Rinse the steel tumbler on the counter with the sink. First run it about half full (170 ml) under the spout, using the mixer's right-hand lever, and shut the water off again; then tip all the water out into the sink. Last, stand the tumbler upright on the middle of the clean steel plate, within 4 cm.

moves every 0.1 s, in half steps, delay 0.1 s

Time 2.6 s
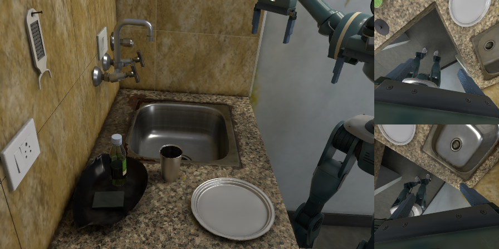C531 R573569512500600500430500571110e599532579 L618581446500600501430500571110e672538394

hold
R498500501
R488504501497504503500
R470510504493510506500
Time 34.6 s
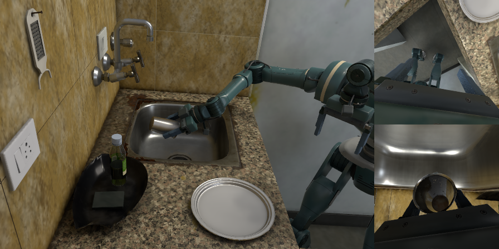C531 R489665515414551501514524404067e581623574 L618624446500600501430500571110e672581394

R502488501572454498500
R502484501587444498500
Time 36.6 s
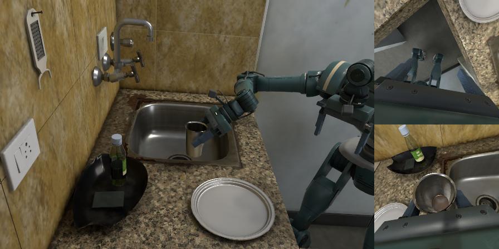C531 R517644464423560477476506597067e570631547 L618624446500600501430500571110e672581394

R566504381504476501500
R566504381504474499500
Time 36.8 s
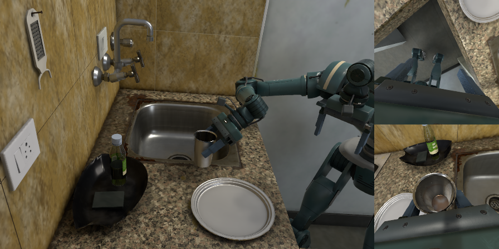C531 R524644452425560472467504594067e568633537 L618624446500600501430500571110e672581394

R566502381504474499500
R561502387504476499500
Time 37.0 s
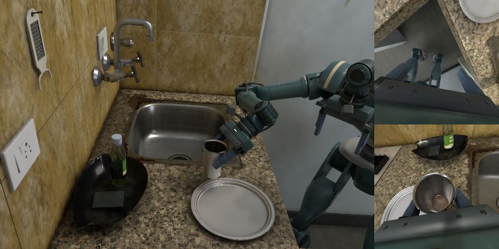C531 R531644439428561466459503591067e568634528 L618624446500600500430500571110e672581394

R558502396504478501500
R543500423502484501500
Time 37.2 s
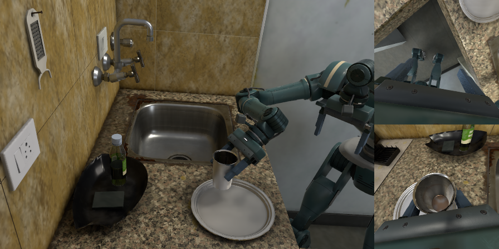C531 R537644427431561461451501587067e568634518 L618624446500600501430500571110e672581394

R527500451502490499500
R513500480
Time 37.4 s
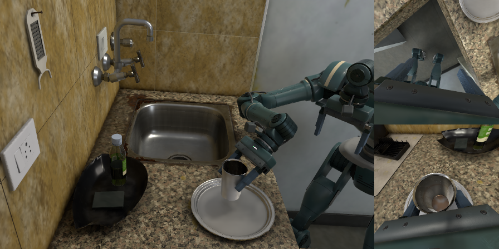C531 R542644420433561458447500585067e569634514 L618624446500600501430500571110e672581394

R505500495500498500500
hold
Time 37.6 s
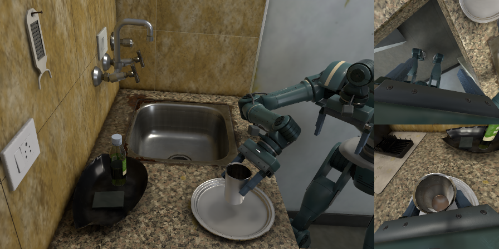C531 R543644418434562458446500584067e569634513 L618624446500600501430500571110e672581394

hold
R500508500
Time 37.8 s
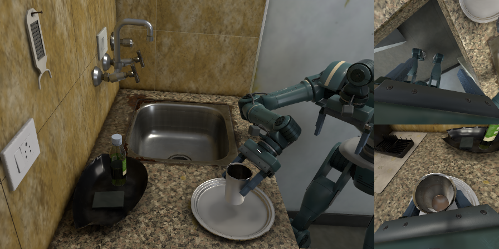C531 R543644418434562457445500584067e569634513 L618624446500600501430500571110e672581394

R500516500
R500528500
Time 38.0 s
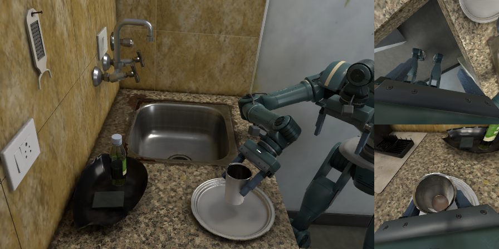C531 R543645418434562457445500584067e569634513 L618624446500600501430500571110e672581394

R500534500
R500536500
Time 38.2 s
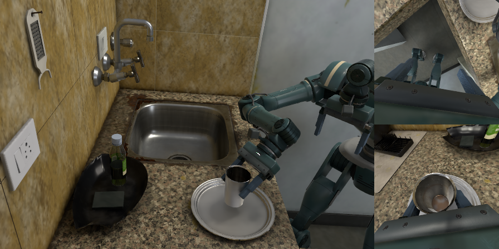C531 R543649418434562457446500584067e569636514 L618624446500600501430500571110e672581394

R500530500e505520505
R502520499
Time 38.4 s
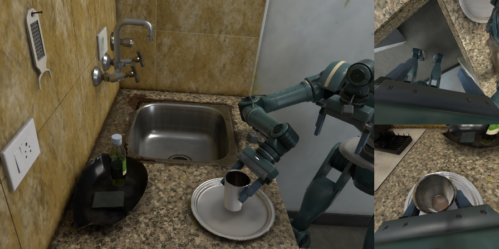C531 R542652418434562457446500584067e570638514 L618624446500600501430500571110e672581394

R502510499
hold
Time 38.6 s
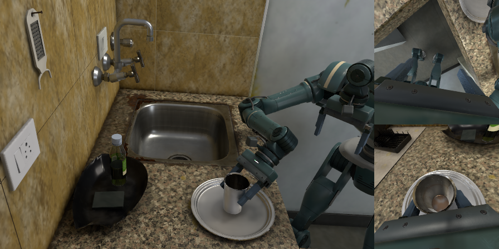C531 R543653418433561457446500584067e570639514 L618624446500600501430500571110e672581394

R500508500
hold
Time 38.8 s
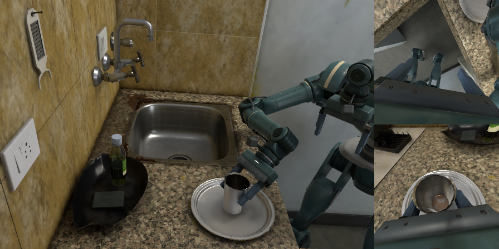C531 R543653418433561457446499584067e570639514 L618624446500600501430500571110e672581394

hold
R500506500499500498540
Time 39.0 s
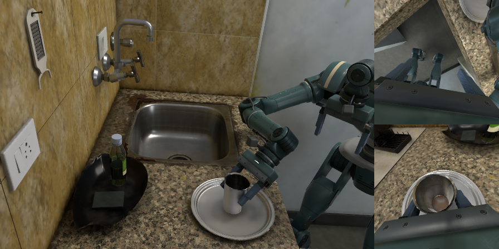C531 R543653418433561457446499584067e570639514 L618624446500600501430500571110e672581394

R500506500499500498540
R500502500501500498540
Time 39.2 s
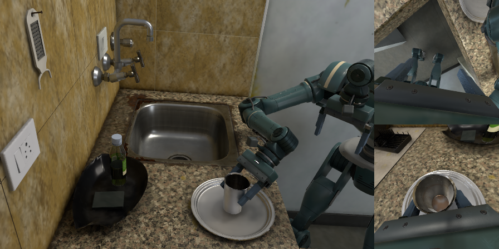C531 R543654418434561457446500584073e570639515 L618624446500600501430500571110e672581394

R502494499499500498532
R507484502
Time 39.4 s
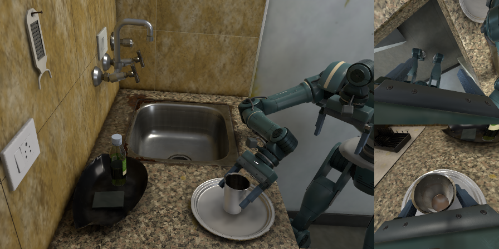C531 R543654418434562457446500584087e570639514 L618624446500600501430500571110e672581394

R512474507500500500500
R520448513
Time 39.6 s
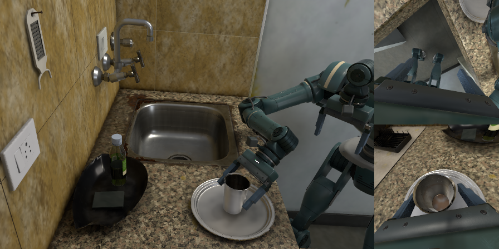C531 R543653418434562457446500584105e570639514 L618624446500600501430500571110e672581394

R528428519
R531414520
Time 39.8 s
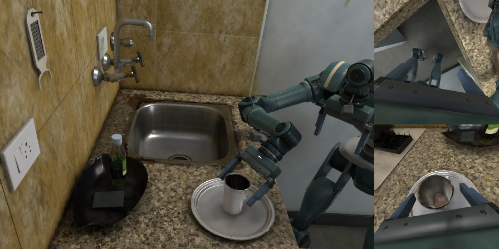C531 R546646420434562457446500584110e569635514 L618624446500600501430500571110e672581394

R528414517
R520432511e490454495
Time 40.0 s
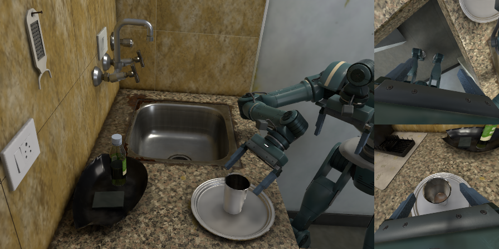C531 R549637423434562457446500584110e568631513 L618624446500600501430500571110e672581394

R512456507e492462500
R505480505
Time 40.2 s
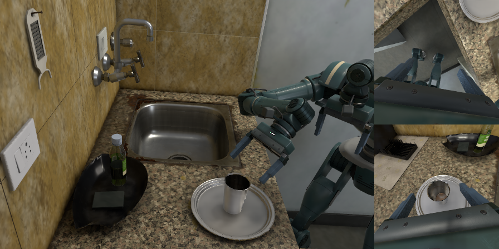C531 R551630424434562457445500584110e567626513 L618624446500600501430500571110e672581394

R502496501
hold
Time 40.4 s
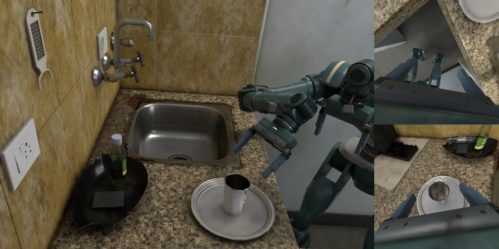C531 R552629424434562457446500584110e567626513 L618624446500600501430500571110e672581394

hold
hold
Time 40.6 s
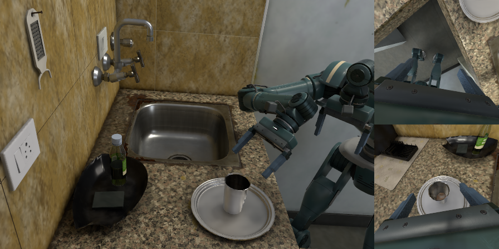C531 R552629424434562457446500584110e567626513 L618624446500600501430500571110e672581394

hold
hold
